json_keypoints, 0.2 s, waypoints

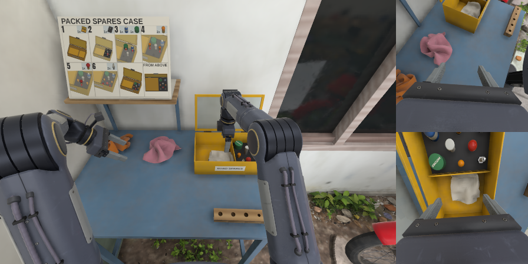R 624 -128 137, 0 -1 -100, -100 0 0, 101. L 503 297 206, 22 -60 -77, -94 -35 0, 79. Base. Head 0 41. Camera 58 1 697, 75 0 -66, 0 -100 0
{"right": {"points": [623.5, -126.7, 257.4, 684.2, -127.4, 137.6, 563.6, -127.7, 137.2]}, "left": {"points": [476.7, 369.4, 298.3, 456.7, 279.9, 206.4, 549.7, 314.4, 206.1]}, "base": [0.0, 0.0, 0.000], "head": [0.001, 0.722]}

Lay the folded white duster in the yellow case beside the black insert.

{"right": {"points": [622.2, -124.1, 256.1, 680.8, -121.8, 136.3, 564.3, -128.2, 136.0]}, "left": {"points": [476.6, 369.2, 298.4, 456.7, 279.8, 206.4, 549.7, 314.3, 206.2]}, "base": [0.0, -0.1, 0.000]}
